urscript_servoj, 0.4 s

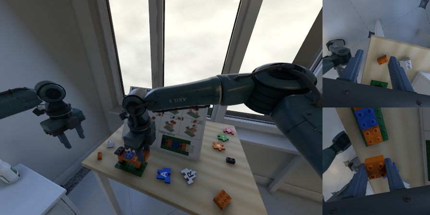R joints 111 0 -102 91 -69 79 18, 380 78 114, 0 -1 -100, 93 -37 1, 31. L joints 104 71 -96 104 97 -97 -73, 426 369 122, -1 0 -100, 96 -29 -1, 46. Torso joints 232. Base. Camera 120 4 448, 88 4 -48, 4 -100 0
servoj([1.9429, 0.0084, -1.7882, 1.5878, -1.1961, 1.3776, 0.3130]) # right
rq_move(184) # right
servoj([1.8187, 1.2343, -1.6715, 1.8133, 1.6848, -1.6899, -1.2820]) # left
rq_move(149) # left
set_torso([0.232])
set_base([0.000, 0.000, 0.0000])

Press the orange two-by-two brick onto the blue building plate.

servoj([1.8759, -0.1188, -1.8053, 1.3996, -1.2295, 1.3692, 0.1834]) # right
rq_move(255) # right
servoj([1.8204, 1.2341, -1.6702, 1.8123, 1.6868, -1.6919, -1.2824]) # left
set_base([0.000, 0.000, 0.0001])
